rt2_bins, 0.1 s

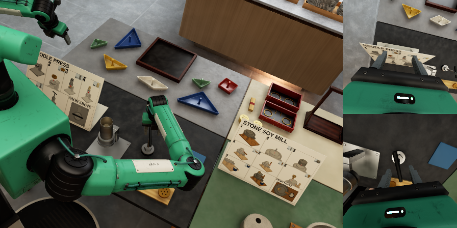R 588 -124 159, 0 -1 -100, 71 -71 1, 50. L 485 402 426, 36 15 -92, 34 -94 -1, 72. Base. Camera -114 -615 1337, 56 33 -76, 66 -73 17

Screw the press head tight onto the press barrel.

0 126 128 124 128 128 128 138 128 128 128 128 128 128 89 128 128 128
